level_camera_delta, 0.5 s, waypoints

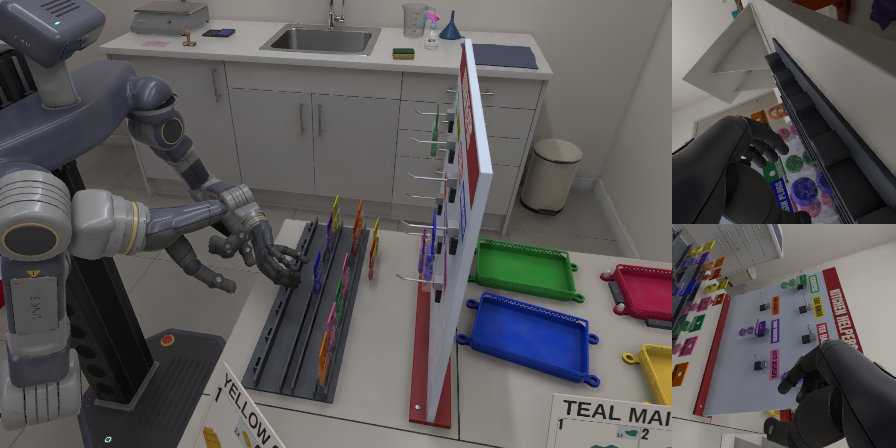R -130 405 438, 59 80 -11, 47 -23 86, 16, tips 15 25 125, 15 68 126, 7 44 74, -10 41 66, -21 39 60. L -88 715 771, 90 37 -22, 23 0 97, 63, tips 15 -8 125, 21 -86 126, 4 -86 126, -13 -86 121, -28 -88 109. Base. Camera 788, 0 60 80, 100 0 0

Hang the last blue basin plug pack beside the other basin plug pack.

R500500500500500500499t500500500i500500500m500500500l500500500 L536518494500495501501t500501500i500500500m500500500 B500500500
